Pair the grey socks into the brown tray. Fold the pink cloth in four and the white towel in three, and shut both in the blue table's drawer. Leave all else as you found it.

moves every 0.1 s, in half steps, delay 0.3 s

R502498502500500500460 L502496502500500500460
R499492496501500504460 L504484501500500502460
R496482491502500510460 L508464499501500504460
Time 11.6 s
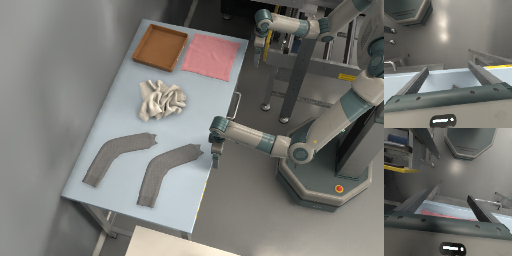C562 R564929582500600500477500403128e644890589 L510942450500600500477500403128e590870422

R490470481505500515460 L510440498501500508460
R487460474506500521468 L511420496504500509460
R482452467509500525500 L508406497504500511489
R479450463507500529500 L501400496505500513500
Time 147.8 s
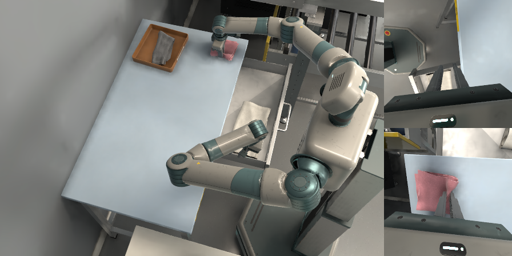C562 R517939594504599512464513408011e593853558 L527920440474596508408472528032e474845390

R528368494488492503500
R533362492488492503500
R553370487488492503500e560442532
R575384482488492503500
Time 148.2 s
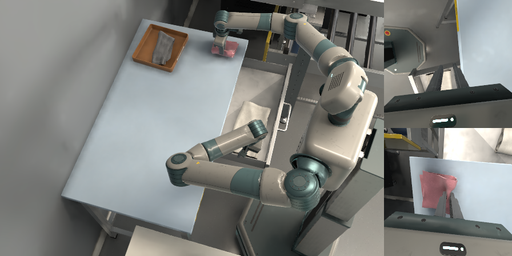C562 R519931593503600509466509406010e598850561 L527920440474596508408472528032e474845390

R607414474
R630444468
R647470462496498500500
R655484459
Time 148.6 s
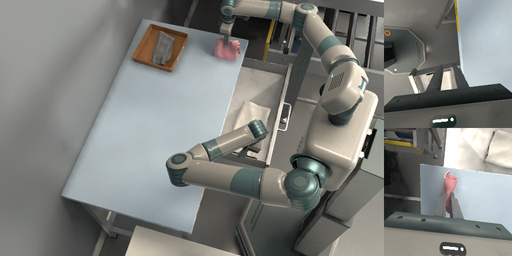C562 R528909592500600503470503405010e613839567 L527920440474596508408472528032e474845390

R658494457
R657504458
R644524459
R626550463
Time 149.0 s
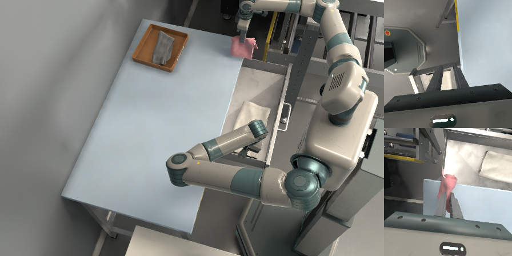C562 R546904588499600502471502404010e630835569 L527920440474596508408472528032e474845390

R592580470
R558600478
R530616484
R512622488
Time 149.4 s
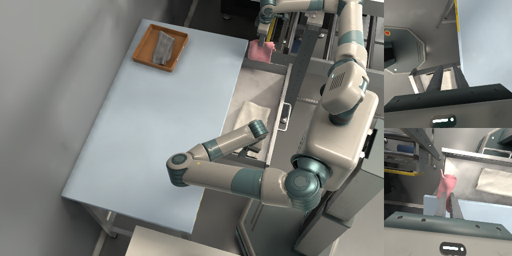C562 R568907582500600501471501404010e652826567 L527920440474596508408472528032e474845390

R503624488e471548500
R500622485502498499500
R496610477508498499500
R493600466514498496500
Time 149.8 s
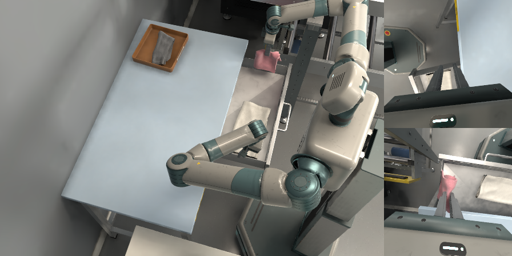C562 R576926580500600500471500404010e654830566 L527920440474596508408472528032e474845390

R488588455518500496500
R486578449522500495500
R484570444524500494500
R482562440524498494500
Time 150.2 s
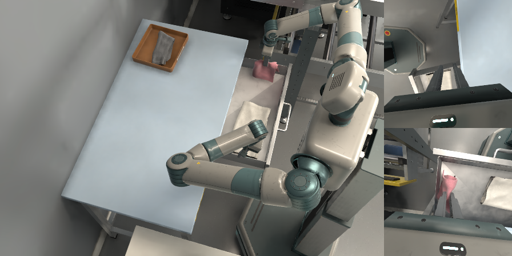C562 R575942577501600503471503404010e650836565 L527920440474596508408472528032e474845390

R481554438524498494500
R482550436524498494500
R482548436524500494500
R482546436524500494500
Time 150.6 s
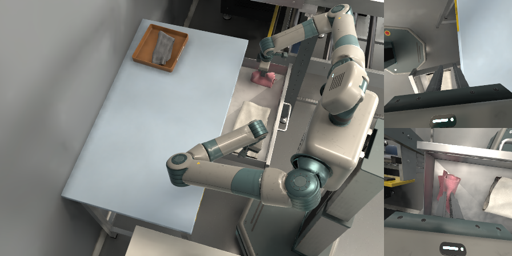C562 R572955568505599515471516405010e643848563 L527920440474596508408472528032e474845390

R484544439522500495500
R484538446519500494500
R489526461515500495500
hold
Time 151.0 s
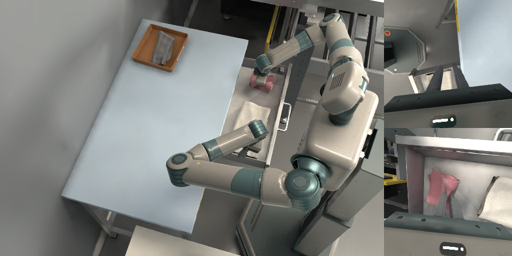C562 R570962560507597525472526407010e638856560 L527920440474596508408472528032e474845390

hold
hold
hold
hold
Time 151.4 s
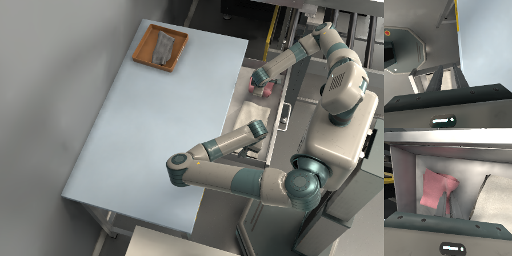C562 R568967553510594533473534410010e632864557 L527920440474596508408472528032e474845390

hold
R499498498
R500500500
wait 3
R502498499500500500530
hold
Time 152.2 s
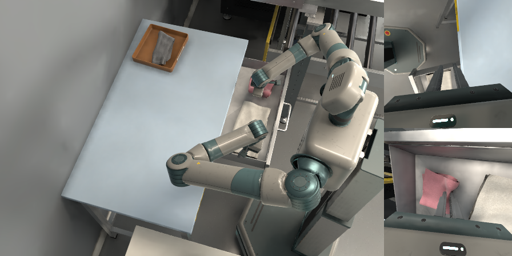C562 R568967553510594533473535410010e632865557 L527920440474596508408472528032e474845390

hold
hold
R501492497498500501500
R500472491493500503500
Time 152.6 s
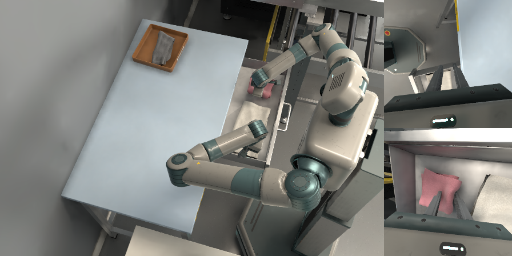C562 R568968553510594533473534410040e632865557 L527920440474596508408472528032e474845390

R501444487483500506500
R501412478471500509500
R505388472461500511500
R517378460457500513500
R533382446457500513500
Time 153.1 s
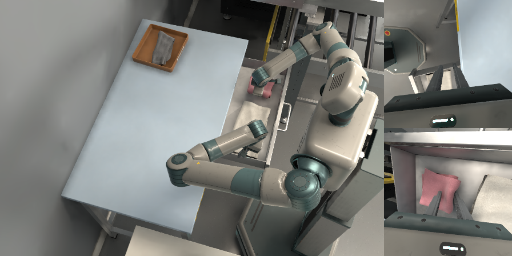C562 R568963552508596528472530409040e635860559 L527920440474596508408472528032e474845390

R562410428467500510500
R590442413477500508500
R612472404
R622488401
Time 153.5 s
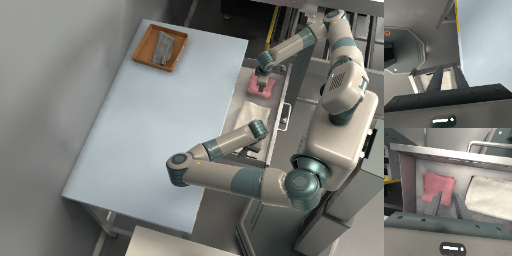C562 R570948548503599510471511405040e643849563 L527920440474596508408472528032e474845390

R626496400
R626500400
R622508401
R612520408
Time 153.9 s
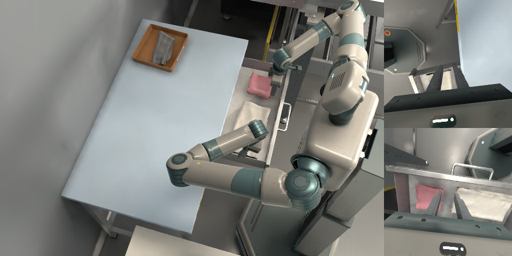C562 R587941533499600501471501404040e658836563 L527920440474596508408472528032e474845390

R587544426499500503500
R560566447500500504500e506532489
R533586466501500506500
R516596477501500508500
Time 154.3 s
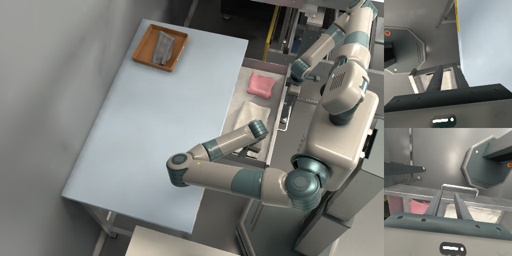C562 R603943520499600501471501404040e663832562 L527920440474596508408472528032e474845390

R506592484503500507500
R503580488503500507500
R502554490
hold
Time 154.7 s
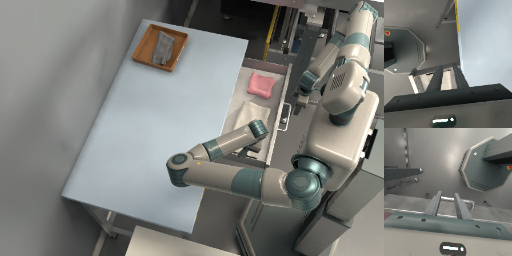C562 R610956513496600501471500404040e664841559 L527920440474596508408472528032e474844390

hold
hold
hold
hold
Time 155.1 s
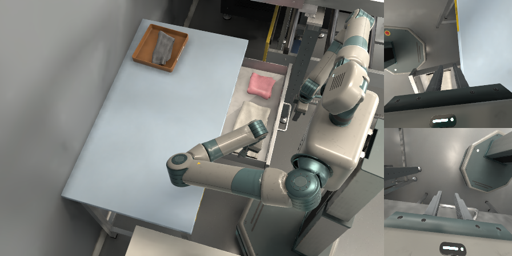C562 R611965512494600502471500404040e664846557 L527920440474596508408472528032e474844390

R480498505
R460498509
R439498514
R425498518501500502500
R403498524502500504500
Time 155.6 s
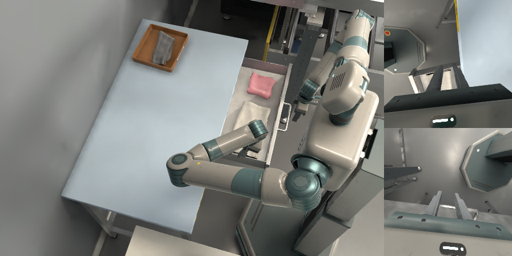C562 R610965512493600502471500404040e663847557 L527920440474596508408472528032e474844390

R377498533501500508500
R361498538501500508500e434540505
R352496542502500510500e427540504
R351496543502500510500e422540502
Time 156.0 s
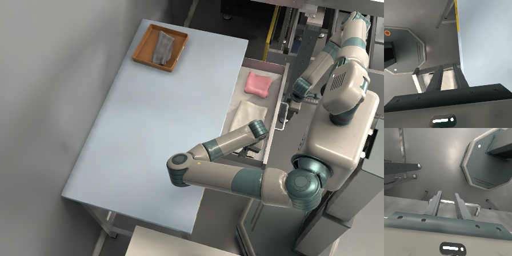C562 R601965515493600502471500404040e659850558 L527920440473596508408472528032e474844390

R349494544504500509500e419540499
R349494544504502509500e418540497
R350494543502502510500e415536496
R362494540502502510500
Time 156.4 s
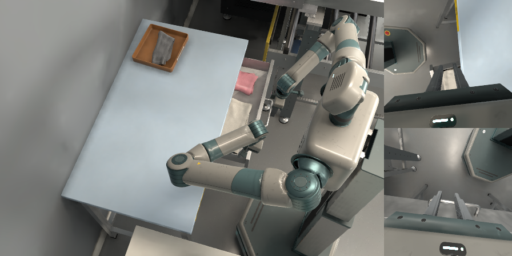C562 R577965522490599503472500404040e646858558 L527920440474596508408472528032e474844390

R376492536
R400492527503500507500
R424492521
R443494515
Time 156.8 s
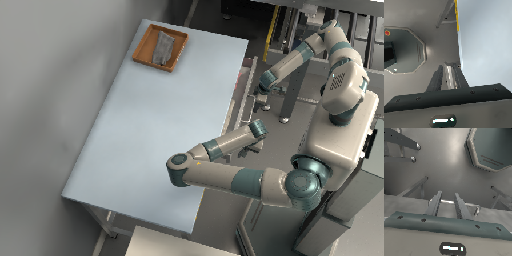C562 R558965528486599504471500404040e637862558 L527920440473596508408472528032e474845390

R455494512
R468496508
hold
hold
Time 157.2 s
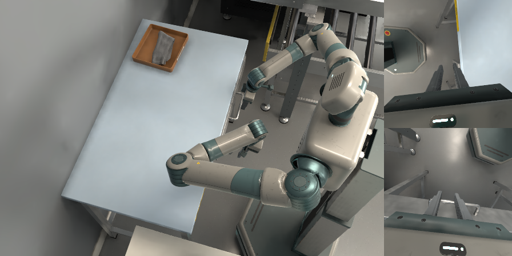C562 R544965532484599505472501404040e627865557 L527920440474596508408472528032e474845390

hold
hold
hold
R515490493501502502540
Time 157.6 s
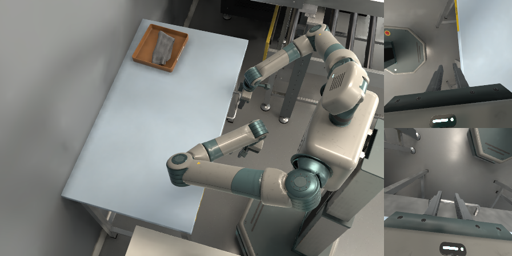C562 R542965532484599505472501404040e626866556 L527920440473596508408472528032e474845390

R540484486
R570464480
R592446474
R588418482
R576396492
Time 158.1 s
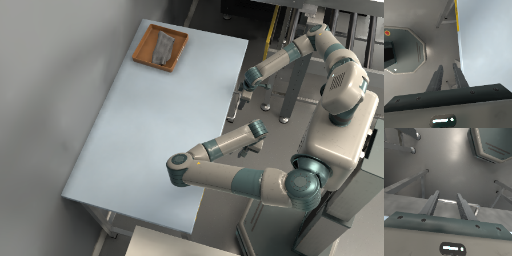C562 R544964532484599506472501404080e629864557 L526920440474596508408472528032e474845390

R559382500
R550380504
R539392504
R532412503
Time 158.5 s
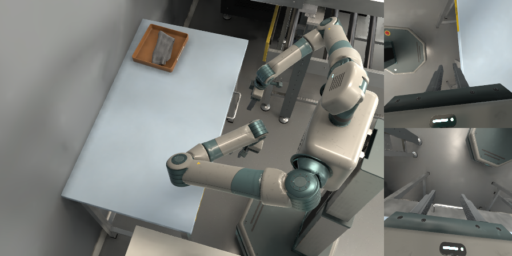C562 R555954530483598506471501404080e638857560 L527920440473596508408472528032e474845390

R522442501
R513468499
hold
hold
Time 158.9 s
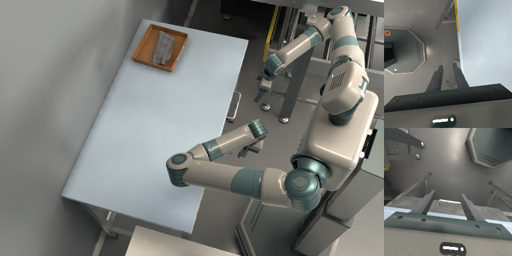C562 R563936531483598506471501404080e647844564 L527920440474596508408472528032e474845390

hold
hold
hold
hold
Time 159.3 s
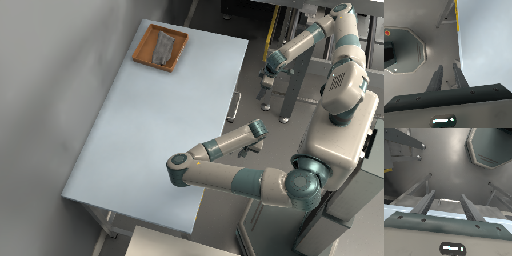C562 R564933531484599505471501404080e647843564 L527920440474596508408472528032e474845390

hold
hold
hold
hold
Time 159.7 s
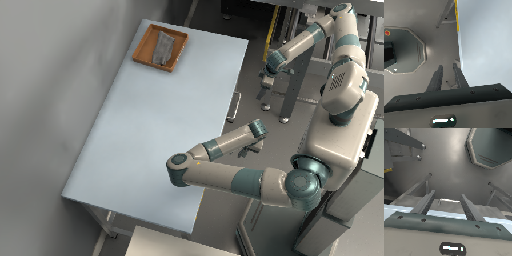C562 R564933531484599505471501404080e647843564 L527920440474596508408472528032e474845390

hold
hold
hold
hold
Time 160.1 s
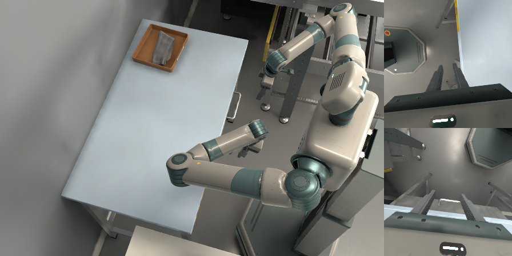C562 R564933531484599505471501404080e647843564 L527920440474596508408472528032e474845390

done
